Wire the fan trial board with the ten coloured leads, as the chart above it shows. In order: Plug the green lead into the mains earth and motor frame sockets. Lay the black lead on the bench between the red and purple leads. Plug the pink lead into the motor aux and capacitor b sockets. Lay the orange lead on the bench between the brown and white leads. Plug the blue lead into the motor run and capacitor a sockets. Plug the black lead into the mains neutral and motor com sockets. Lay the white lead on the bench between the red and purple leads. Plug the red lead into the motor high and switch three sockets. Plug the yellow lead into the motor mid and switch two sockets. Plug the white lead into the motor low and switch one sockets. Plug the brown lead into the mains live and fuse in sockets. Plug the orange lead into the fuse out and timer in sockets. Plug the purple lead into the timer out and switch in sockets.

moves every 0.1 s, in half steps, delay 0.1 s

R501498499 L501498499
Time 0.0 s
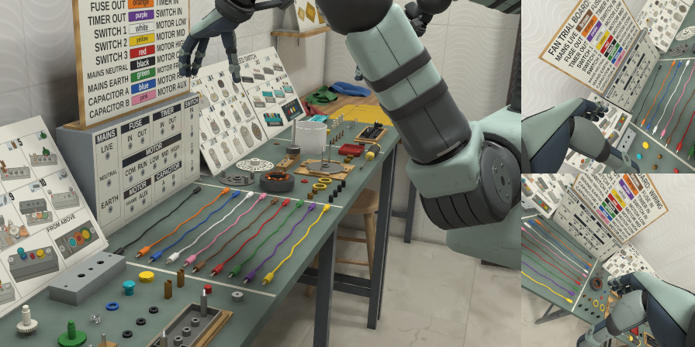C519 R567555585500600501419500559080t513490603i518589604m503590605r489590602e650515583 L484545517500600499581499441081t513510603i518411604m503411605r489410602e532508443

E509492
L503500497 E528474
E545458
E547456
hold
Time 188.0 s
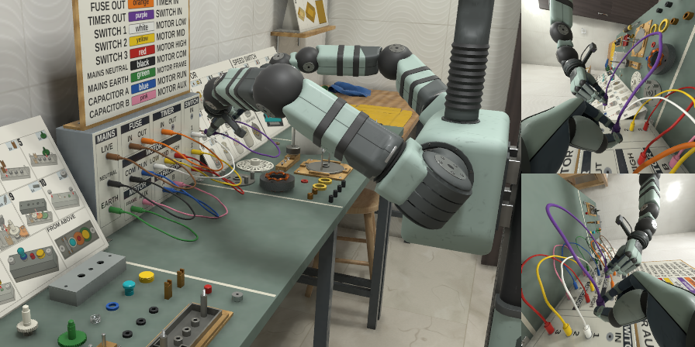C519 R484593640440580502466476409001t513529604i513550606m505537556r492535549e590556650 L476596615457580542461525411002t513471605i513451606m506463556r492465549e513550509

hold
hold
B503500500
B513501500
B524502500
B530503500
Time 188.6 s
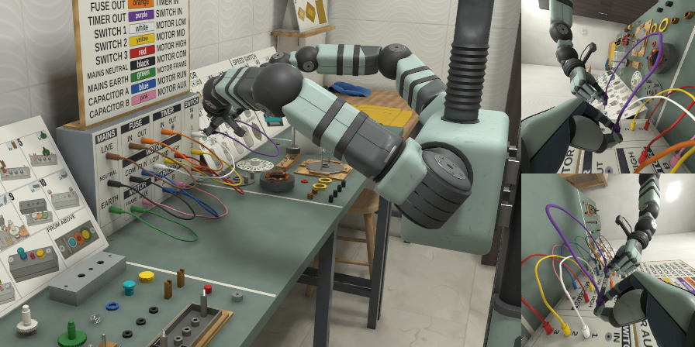C519 R483592640440580502466476409001t513529604i513550606m505537556r492535549e587556651 L475596615457580542461525411002t513471605i513451606m506463556r492465550e511550510

B528503500
B519502500
hold
hold
hold
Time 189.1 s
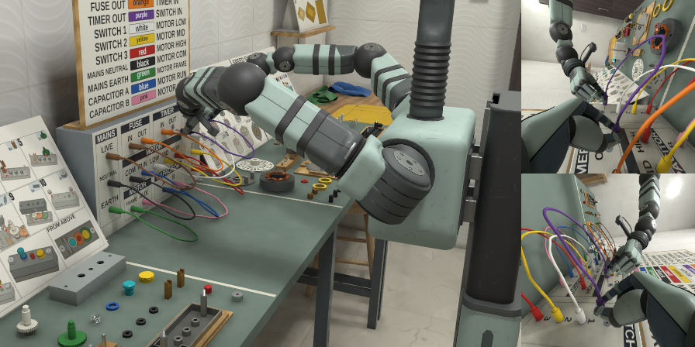C519 R469594644441580502466476409001t513529604i513550606m505537556r492535549e577556654 L461597619457580541461525411002t513471605i513451606m506463556r492465550e500550513

hold
hold
hold
hold
hold
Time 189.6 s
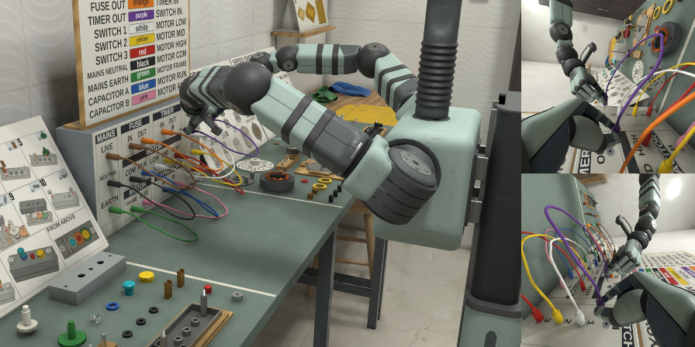C519 R470593644440580502466476409001t513529604i513550606m505537556r492535549e577556654 L462597619457580541461525411002t513471605i513451606m506463556r492465550e500550513

hold
hold
hold
hold
hold
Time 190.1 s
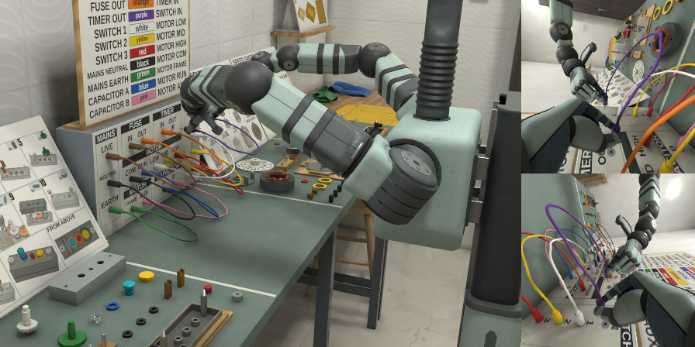C519 R471593644440580502466476409001t513529604i513550606m505537556r492535549e577556654 L463596619457580542461525411002t513471605i513451606m506463556r492465550e500550513

R497496499501500502500 L497496499501498502500
R492496501501498504500 L493496503501494502500
R487498501 L491498504501494502500
R487500501501498502500 L491498504501494502500
R490500502501500502500 L490498502
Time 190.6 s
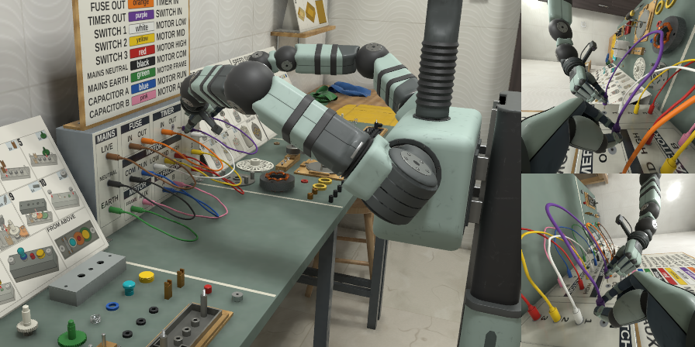C519 R469593644439579502467476409001t513529604i513550606m505537556r492535549e575557654 L461596620455580541463525410002t513471605i513451606m506463556r492465550e500550514

R492498501 L492498501
R494496500 L494498500
R496498500 L496498500
R497498499 L497498497
hold
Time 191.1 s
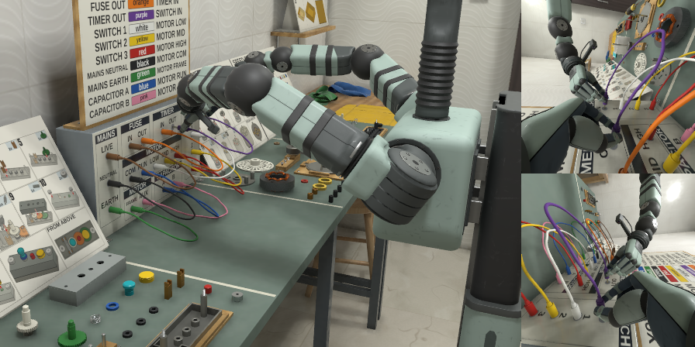C519 R466593645438579502467476409001t513529604i513550606m505537556r492535549e572557653 L459596621454579540465525410002t513471605i513451606m506463556r492465550e500551516

hold
hold
R499498498 L499498498
R497498499t500510497i501490497 L497498499502498499500t501489496i502511496
R496498500499500503500t500511496i502489497m500500499r500500499 L497498499t501488496i502512496m500500499r500499499
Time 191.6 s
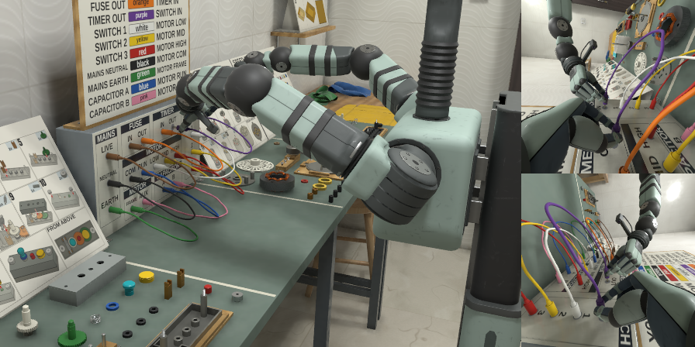C519 R466593645438579502467476409001t513530604i513550606m505537556r492535549e572557653 L458596621454579540465525410002t513471605i513451606m506463556r492465550e500551516

R496498500m500500498 L495498498500498500500m500500498r500499498
R496500501500502500500t500512496i502488496r500501498 L495500498
R494500500t500514495i502485495m500500498 L493500498m500499498
R492500501t501516494i503483493 L491500499t501486495i502514495
R492500501t501518493i503481492 L491500499t501484494i503516494r500500499
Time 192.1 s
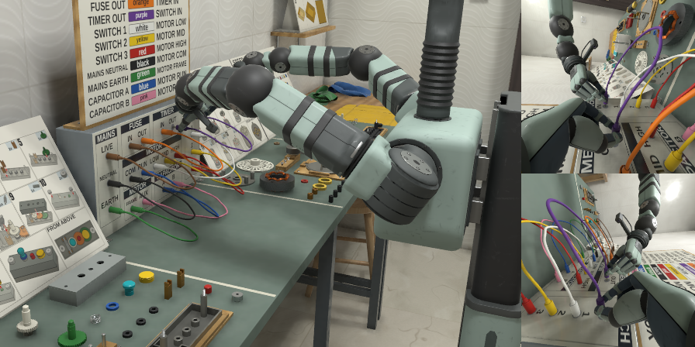C519 R465592646438578501467475409000t513530604i513550606m505537554r492536547e571558652 L457596621454579540466525410001t513471605i513451606m506462553r492464548e500552517

Rt501520492i503479491 L491502499t501482493i503518493
R494500500t501522490i501478490 L491502499t501480492i504520492
Lt501479491i504522490
Rt503521491 Lt501478491i504523490
R497498499
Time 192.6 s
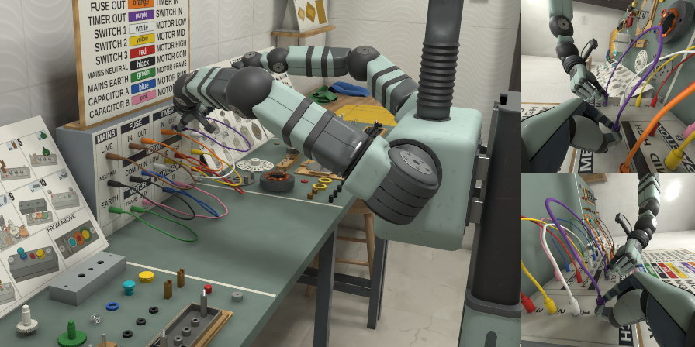C519 R464593646438579501467476409000t513531604i513549606m505537553r492536547e569558652 L456596622454580540466525410001t513470604i513451606m506462553r492464547e500553518

Li504523490
hold
hold
R498498501t503525488i505475488 L492498497t502475488i504526487
R499498503t503530484i506470484 L488498496t503470484i505531482
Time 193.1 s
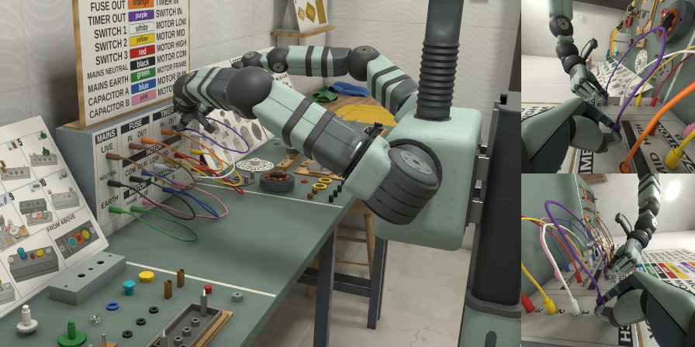C519 R464593646438578501467475409000t513531604i513549606m505537553r492536547e569558652 L456596622454579540466525409001t513470604i514451606m506462553r492464547e500553518

Rt504531483i507469483 L484498498t504469483i506532481
L481500496
R498500501t504530484 L478500498
L475500497
L475500497
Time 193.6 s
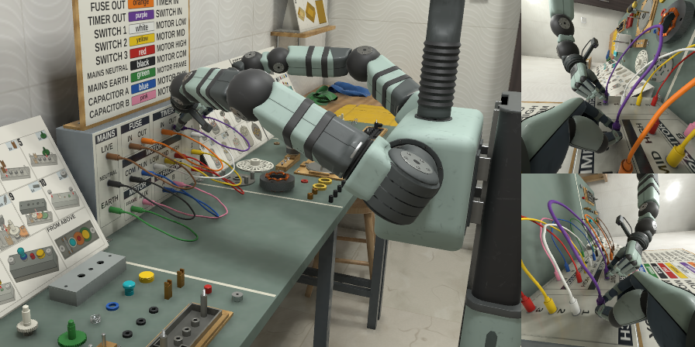C519 R464593646438578501467475409000t512531604i513549606m505537553r492536547e569558652 L455596622455580540465525410000t515469604i514451606m506462553r492464547e500554519

L473500498
R496498501
R494498502 Lt500470484i506533481
R491498504 L485500495
R488498507 L490500497
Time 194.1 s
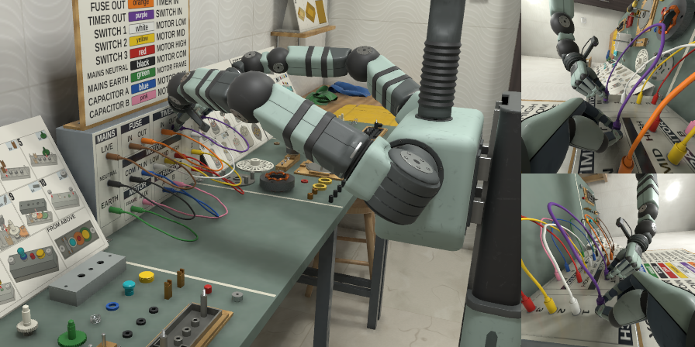C519 R464593646438579501467475409000t513532604i513550606m505537553r492536547e569558652 L454596622455580540465525410000t516469604i514451606m506462553r492464547e500556520

R484500508 L493500498
R482500509 L496500500
R481500512 L496500501
R481500512 L496500500
L496500500
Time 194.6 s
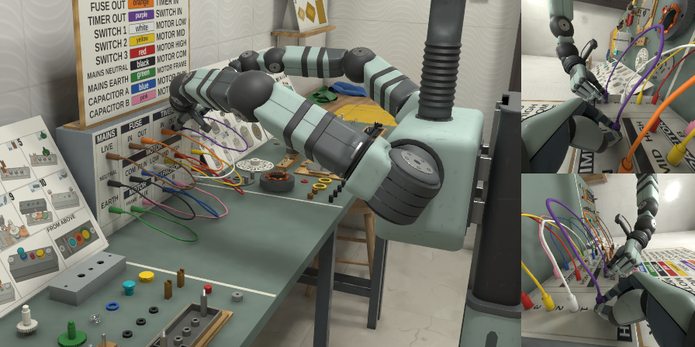C519 R462592647438579501468475409000t516532604i513550606m505537553r492536547e566559650 L454596622454579540465525410000t515469604i514451606m506462553r492464547e500555520

R488500509t501529485i507467481m500501500
hold
hold
R500502504t499522489i504474487 L497500499t500477489i504526487
R507502502t499508497i501491497 L499500498t499492497i501509497
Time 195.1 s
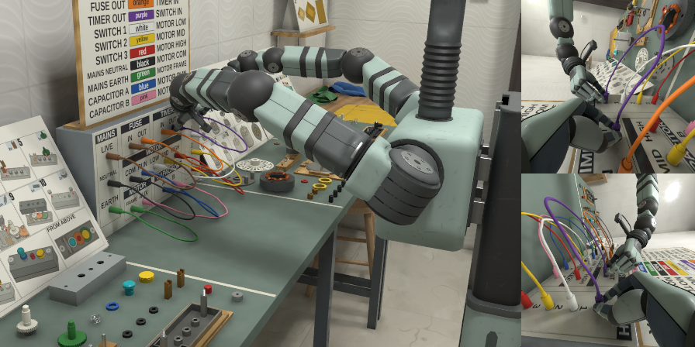C519 R462592647438579501468475409000t517532604i514550606m505538553r492536547e565559650 L454596622454579540466525410000t514469604i514451606m506462553r492464547e500555520

Rt500499500i499500500 Lt500501500i500499500
R506496500 L500496496
R515480494t501499500i500500499 L509480490500498500500
R528460489500502500500t501499500 L521458477t500501500i500500499
R548444479501506497500t500497500i500502499 L535438448499494498500t500503500i500498500
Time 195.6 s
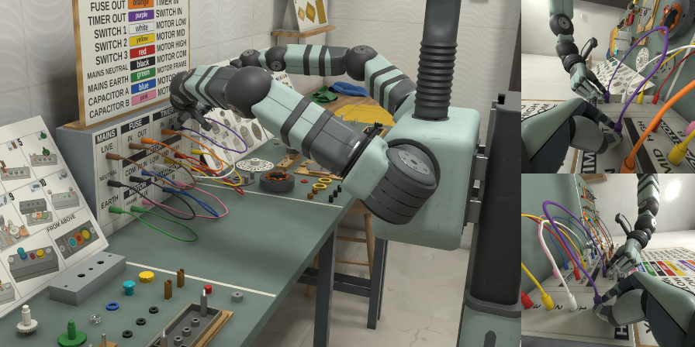C519 R463590647438578502467475409002t517530604i513551606m505538553r492536547e569558651 L455594622454580539467525409003t514471604i514449606m506462553r492464547e501553519

R562442472503510497500t498493501i500506500m500500502r500499504 L543432417497490499500t499506500i499494499m500500503r500501503
R563452469502514495500t497490501i500508500m500499505 L537442396495488498500t499509500i499492499m500501505r500502505e515442406
R558468473502516493500t497488501i500509500m500497505r500499504 L525460387494486496500t499511500i499491499m499500505r500502506
R551480478502516493500t497488500i499510500m500499506r500499504e550490506 L513476385494484496500t499512500i499490500m499501506r500501505
R548484481502518493500t498488500i499511500m500500505r500499504 L509482385494482496500t500512500i500489500r500500504
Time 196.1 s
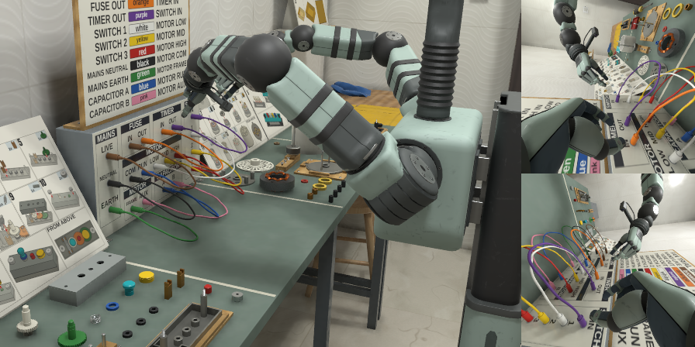C519 R479579641442581510455478413016t515519605i513560606m505536558r492535551e585549653 L463580597451581532477523405017t513481604i513440605m505462558r492466552e505537496

R550484480502518493500t499489500i500510500 L510484382494482496500t500511500i500489500m500501503
R551484478502518493500r500499502 L511484380494482496500m500500502
R549486477502518493500m500500501 L511484378494482496500i500496500
R545488478502518493500 L507486379492484497500
R544490481501518491500 L504490383492484497500
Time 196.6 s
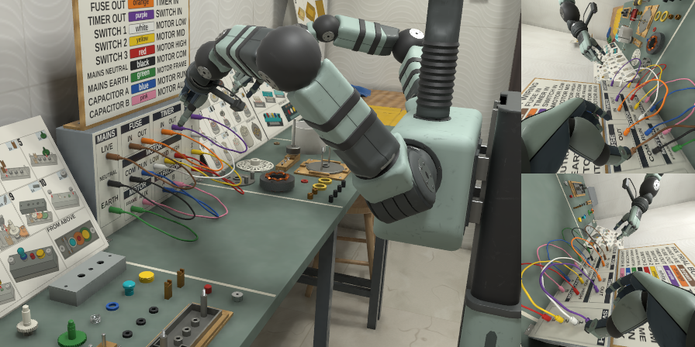C519 R492575637449584520440482422035t513507605i513572606m505537562r492534555e598547654 L465576565450584519494518402035t513493604i513428605m505463562r492466555e514531470

R543490483503520490500e521496498 L502490383494482496500e533518420
R539488485503520492500e515502501 L499488382494482496500e518540420
R535488486502518493500e509502501 L496490384492482495500e506554427
R524492489502516495500e501496497 L488494404492484497500e497552448
R511498496502512495500e494494496 L484498425495486498500e494540468
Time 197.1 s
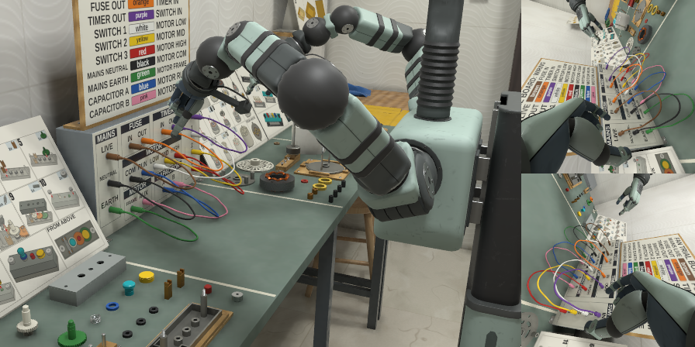C519 R503573633459587529426488434035t513506605i513572606m505537562r492534555e604547653 L464573534450587506510513401035t513493604i513428605m505463562r492466555e521539448

R504500500500508496500e490496497 L485500450497490497500e493526483
R503498501499506498500 L491498471497494499500e495514491
R502498499 L497498486
hold
hold
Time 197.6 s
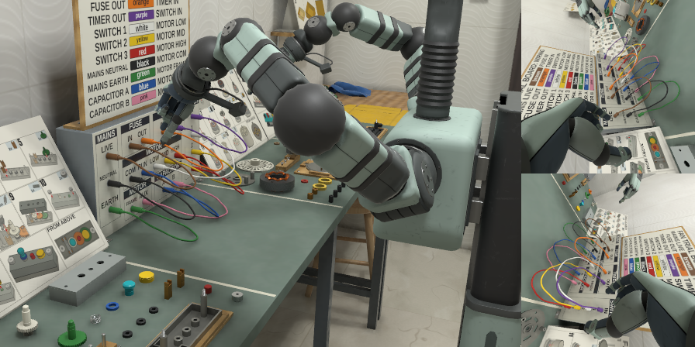C519 R503573633463587532422490438035t513506605i513572606m505537562r492534555e603546653 L461573524451587501516511402035t513493604i513428605m505463562r492466555e520546442

hold
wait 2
R503500501
L503498501
R503500501
hold
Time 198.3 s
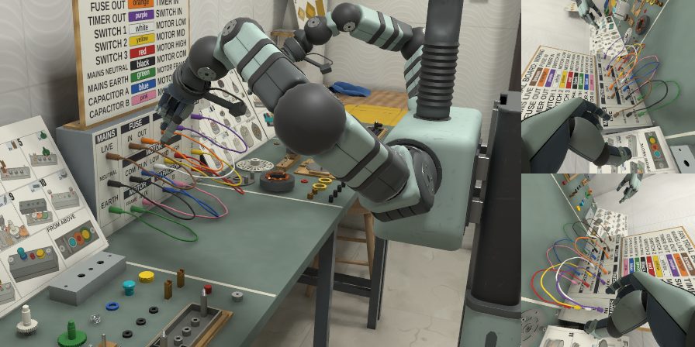C519 R503573633463587532422490438035t513506605i513572606m505537562r492534555e603546653 L461573524451587501516510402035t513493604i513428605m505463562r492466555e520546442

L502500499
hold
hold
hold
hold
